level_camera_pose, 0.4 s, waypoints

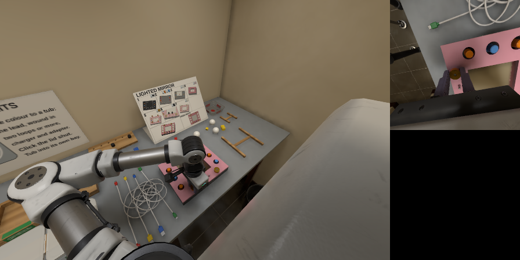R -6 520 259, 0 100 0, -63 0 78, 25. Base. Head -38 40. Camera 572, 0 65 76, 100 0 0
R499630315500600500437500578025 B500500500 E500500

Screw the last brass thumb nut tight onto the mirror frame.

R499630315500600500410500544040
